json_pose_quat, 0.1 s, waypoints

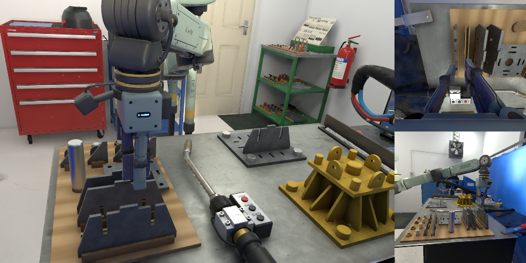R 855 -236 168, -2 0 -100, -100 1 2, 20. Base. Camera 1265 -314 432, -84 36 -40, 36 93 8
{"arm": {"position": [0.855, -0.236, 0.168], "rotation": [0.006, 0.704, -0.710, -0.005], "gripper": 0.020}, "base": [0.000, 0.000, 0.000]}

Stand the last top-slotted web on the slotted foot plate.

{"arm": {"position": [0.865, -0.250, 0.150], "rotation": [-0.004, 0.700, -0.714, 0.001]}, "base": [-0.001, 0.000, 0.000]}
